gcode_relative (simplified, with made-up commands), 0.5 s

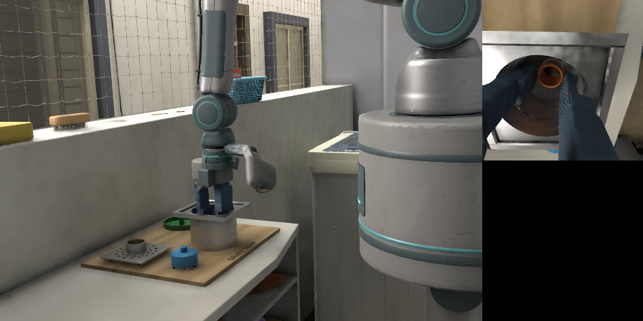R 466 -31 896, 0 0 -100, -91 42 0, 35. Camera 82 1014 1232, 30 -94 -17, -95 -30 -4

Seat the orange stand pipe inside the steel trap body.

G91 G1 X-1.0 Y-1.6 Z-2.5
